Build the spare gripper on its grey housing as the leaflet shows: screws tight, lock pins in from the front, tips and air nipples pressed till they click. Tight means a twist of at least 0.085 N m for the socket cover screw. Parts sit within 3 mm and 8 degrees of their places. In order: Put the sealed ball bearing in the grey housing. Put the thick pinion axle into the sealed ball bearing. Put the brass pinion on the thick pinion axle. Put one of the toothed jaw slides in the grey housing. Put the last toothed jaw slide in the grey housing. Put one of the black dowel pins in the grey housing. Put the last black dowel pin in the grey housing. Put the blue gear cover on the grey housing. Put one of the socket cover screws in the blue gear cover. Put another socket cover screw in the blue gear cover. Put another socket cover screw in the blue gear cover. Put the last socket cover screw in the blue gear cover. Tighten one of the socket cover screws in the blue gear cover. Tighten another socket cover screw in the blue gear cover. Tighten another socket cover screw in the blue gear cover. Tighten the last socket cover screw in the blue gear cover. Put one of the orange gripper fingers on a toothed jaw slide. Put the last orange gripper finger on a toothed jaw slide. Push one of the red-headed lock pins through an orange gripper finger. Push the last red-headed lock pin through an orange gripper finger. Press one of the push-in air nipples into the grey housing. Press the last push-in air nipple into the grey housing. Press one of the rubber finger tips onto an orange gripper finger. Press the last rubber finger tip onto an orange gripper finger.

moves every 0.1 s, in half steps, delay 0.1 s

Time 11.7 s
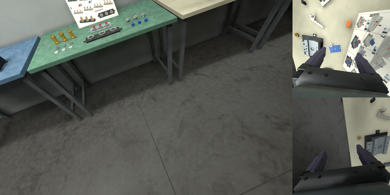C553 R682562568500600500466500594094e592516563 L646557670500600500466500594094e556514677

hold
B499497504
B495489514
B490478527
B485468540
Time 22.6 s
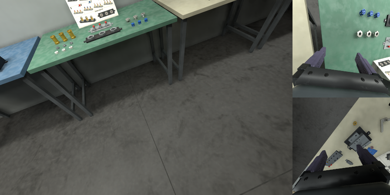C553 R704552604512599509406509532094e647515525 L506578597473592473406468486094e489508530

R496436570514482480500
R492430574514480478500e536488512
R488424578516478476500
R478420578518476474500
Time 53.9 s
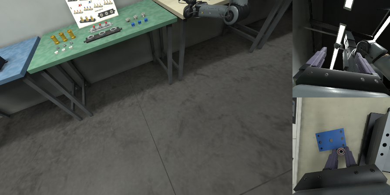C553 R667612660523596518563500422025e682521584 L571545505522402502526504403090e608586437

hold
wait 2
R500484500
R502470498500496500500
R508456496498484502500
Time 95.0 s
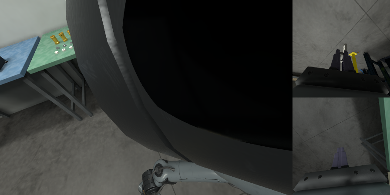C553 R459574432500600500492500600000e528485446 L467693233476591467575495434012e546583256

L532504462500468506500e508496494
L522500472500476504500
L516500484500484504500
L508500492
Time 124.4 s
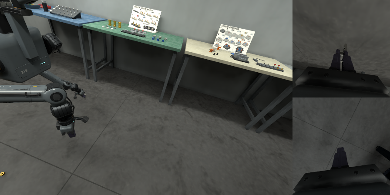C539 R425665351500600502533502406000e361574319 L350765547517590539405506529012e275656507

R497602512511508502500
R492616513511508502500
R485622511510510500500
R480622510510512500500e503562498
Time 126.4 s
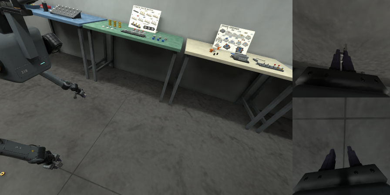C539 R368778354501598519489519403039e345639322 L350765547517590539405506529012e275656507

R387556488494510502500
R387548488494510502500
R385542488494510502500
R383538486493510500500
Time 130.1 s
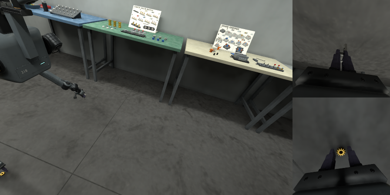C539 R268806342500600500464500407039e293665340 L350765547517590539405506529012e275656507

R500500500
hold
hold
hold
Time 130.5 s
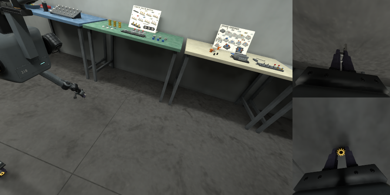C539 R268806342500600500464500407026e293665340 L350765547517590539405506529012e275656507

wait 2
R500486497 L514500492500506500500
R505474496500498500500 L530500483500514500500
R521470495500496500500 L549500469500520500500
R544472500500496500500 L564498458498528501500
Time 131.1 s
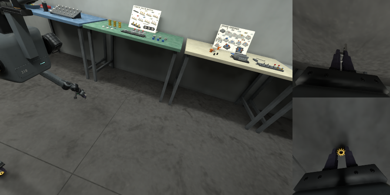C539 R268803342500600500465499406026e294662336 L353765546519590538406506534012e276657507

R564476505500494500500 L579496452500536500500
R581480512502494499500 L591492448502540499500
R593484519502494499500 L593488444503542500500
R600484518500492500500 L591486441503544500500e539522533
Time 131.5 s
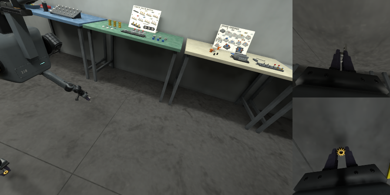C539 R280797343500600500469500405026e302657327 L369765535528590532418505557012e282662511

R602484517500490500500 L588484438504546499500
R602484517501490502500e553484484 L585480437506546498500
R602482517501490502500e554484485 L583476434508548497500
R603480516500490500500 L582474432509548496500
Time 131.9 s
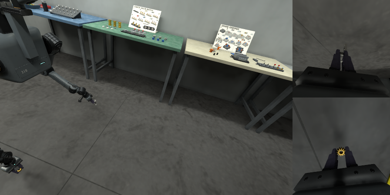C539 R302794347500600500475500403026e312652323 L388761522538589524442503581012e291667518

R603478516500490500500 L581470431509548496500
R601476515500488500500 L578468430511548495500
R601472515500488500500 L575464430512548493500
R599470514500488500500 L572462430514550492500
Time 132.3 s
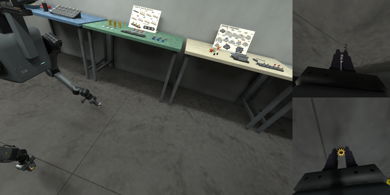C539 R325789350500600500484500401026e322648320 L406755507548587515475497597012e302671523

R600466511500486500500 L570458426516550491500
R599462509500486500500 L567456426518550491500
R596458509500486500500e549478499 L564454425520552490500
R595456507500486500500 L563452424522552489500
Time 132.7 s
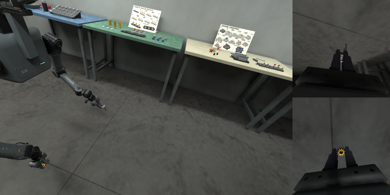C539 R347781353500600500494500400026e331644319 L422746491556582505513485598012e315674526

R594452506500486500500 L559448422523552488500
R592448504498486501500 L555446423525552487500
R590444504500486503500 L549444422527554485500
R587442503501486502500 L546442421527554483500
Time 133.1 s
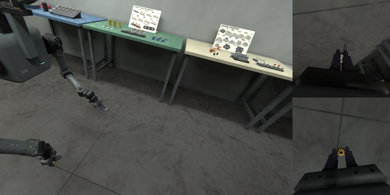C539 R367771354501600499505499400026e341639319 L435735474564577495547466581012e330676529

R583438498500488500500 L542438419529554482500
R582434497500488500500 L538436420531554482500
R580430494500486500500 L534436418535554480500
R577428493500488500500 L531434418537554476500
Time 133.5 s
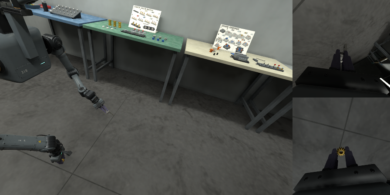C539 R386757354500600500515500401026e349632319 L444722456569571485568443546012e346674530

R573424491500488500500 L527432418538556474500
R568422492500488500500e534456502 L521432420540556473500
R566420491500490500500 L516434421540554473500
R562418489498492501500 L512436425541552472500
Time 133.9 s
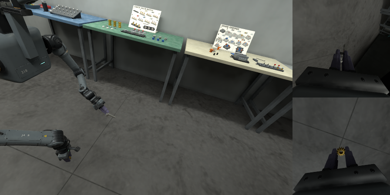C539 R402740352500600500524500403026e355623319 L450707438573563474565424496012e363670528

R558414487498492501500 L507436425542552469500
R554412485500492500500 L503438426542550466500
R551410485501494502500 L498440430542548466500
R547408483501496502500 L494440430545548467500
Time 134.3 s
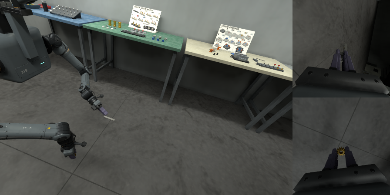C539 R415721350501600500530500405026e360614319 L452693422575556465535421450012e379663525

R544404485500496500500 L490442433546546464500
R540404483 L488444437546546464500
R535404484498498501500e516438505 L485448439546544464500
R532402486e516422505 L483450443544542462500e530472483
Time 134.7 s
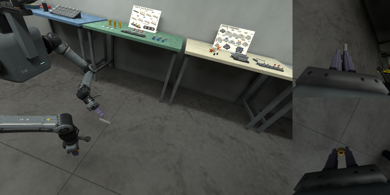C539 R425700346500600500533500406026e363604318 L450681407575550457493442419012e393652519

R527400485500498500500e510414507 L482454449543540464500e549448472
R521400485e505412511 L480460453541536465500e554434473
R519404486500502500500e501418512 L485464459534530468500
R513412488e501428514 L485476469527524475500
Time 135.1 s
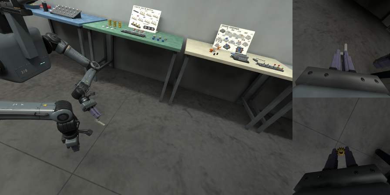C539 R430679343500600500534500406026e365586320 L446671395574545450455478413012e403641513

R506430491e498448511 L489482481520516483500
R504446495500502500500e496460508 L491488487513510488500
R501462494e497464510 L495494494505506494500
R502468496500502500500
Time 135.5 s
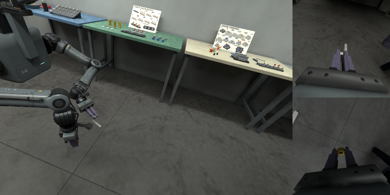C539 R433663341500600500532500405026e364573322 L443667390574543447442499419012e407635509

R502480499
R502492499
hold
hold
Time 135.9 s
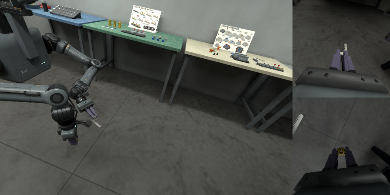C539 R433658340500600500532500405026e364570323 L443667390573542447441500419012e407635509

R500500500
R500496500 L500496500
R500490500e501488502 L500490500e500488497
R500484500e501480502 L500482500e500480497
R502478499e501476502 L500476497e500474497
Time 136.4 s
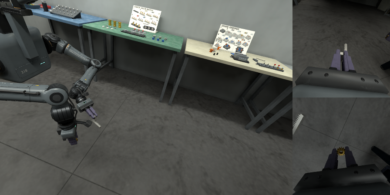C539 R433657340500600500532500405026e364569323 L443666390573542447441500419012e407634509

R502472499e501474502 L502472499e502472499
R500464500e500468500 L500464500e500466500
R500458500e500462500 L500458500e500462500
R500454500e501458502 L500454500e500460500
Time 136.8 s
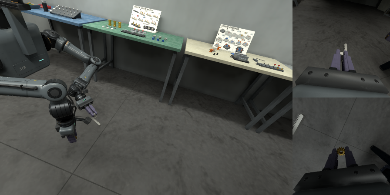C539 R433651340500600500532500405026e364563323 L443659390573542447441500419012e407628509

R500452500e501458502 L500452500e500460500
R500454500e501458502 L500454500e500460500
R502460499e501460502 L502460499e500460500
R500464500e501462502 L502462499e500460500
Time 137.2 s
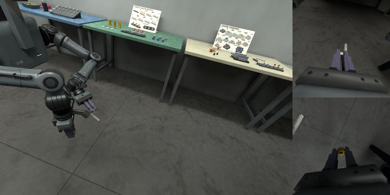C539 R433640340500600500532500405026e363553323 L443649390573542447441500419012e407619509

R500464500e501462502 L500460500e500460500
R500460500e501462502 L500458500e500460500
R500462500e501462502 L500462500e500460500
R500460500e501462502 L500462500e500460500
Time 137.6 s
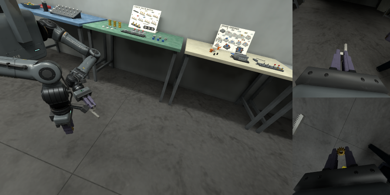C539 R433632340500600500532500405026e363545323 L443640390573542447441500419012e407611509

R500462500e501462502 L500460500e502460499
R502462499e501464502 L500460500e500460500
R500464500e503462500 L502462499e500460500
R500458500e500460500 L502460499e500458500
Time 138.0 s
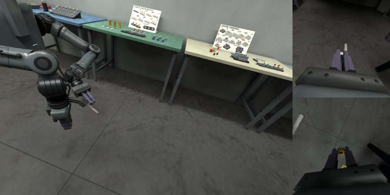C539 R433623340500600500532500405026e363536323 L443632390573542447441500419012e407602509

R500458500e501460502 L500458500e500458500
R500460500e501460502 L500460500e500458500
R500458500e501458502 L501458502e500458500
R500458500e501460502 L500458500e500458500
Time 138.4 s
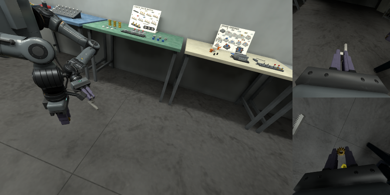C539 R433614340500600500532500405026e363527323 L443623390573542447441500419012e407593509

R500460500e501460502 L500458500e500458500
R500462500e501460502 L500460500e502458499
R500462500e501462502 L500460500e500460500
R500460500e501462502 L500460500e500460500
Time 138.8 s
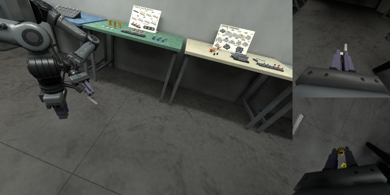C539 R433606340500600500532500405026e363518323 L443614390573542447441500419012e408584509

R502460499e501462502 L500460500e500460500
R502462499e501462502 L502460499e500460500
R500458500e500460500 L502458499e500460500
R500458500e500460500 L500458500e500460500
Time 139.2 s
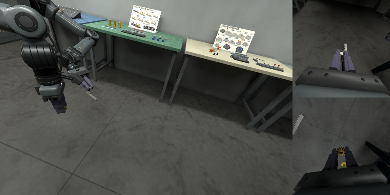C539 R433597340500600500532500405026e364510323 L443606390573542447441500419012e407576509

R500462500e501462502 L500462500e500460500
R500464500e501462502 L500464500e500460500
R500462500e501460502 L500460500e500460500
R500458500e500460500 L500456500e500458500
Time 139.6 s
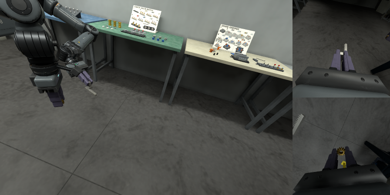C539 R433588340500600500532500405026e363501323 L443597390573542447441500419012e407567509

R500458500e500460500 L500458500e500458500
R500460500e501460502 L500460500e502458499
R500462500e501462502 L500462500e502460499
R500462500e501464502 L500462500e500462500
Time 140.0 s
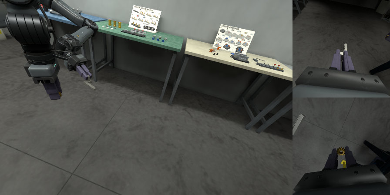C539 R433579340500600500532500405026e363492323 L443588390573542447441500419012e407558509

R500462500e500462500 L500460500e500462500
R500462500e501462502 L500460500e500460500
R502460499e501462502 L502460499e500460500
R502460499e501462502 L502462499e500460500
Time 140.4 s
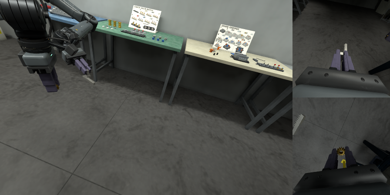C539 R433571341500600500532500405026e363484323 L443580390573542447441500419012e407550509

R500460500e500462500 L500460500e500460500
R500464500e500462500 L500462500e500460500
R500468500e503464500 L500466500e500460500
R500474500e503466500 L500472500e500460497
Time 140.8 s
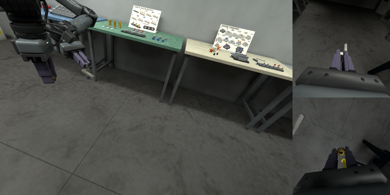C539 R433563340500600500532500405026e363475323 L443571390573542447441500419012e407541509

R500480500e502476499 L500480500e502470499
R500486500e500486500 L500486500e502484499
hold
hold
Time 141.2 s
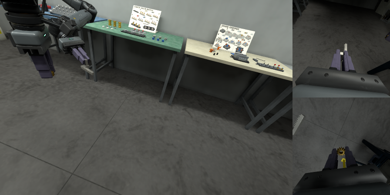C539 R433558340500600500532500405026e364470323 L443567390573542447441500419012e408535509

hold
hold
R500496500 L500496500
R500484500e500486500 L500486500e500486500
R500470500e500470500 L500470500e500470500
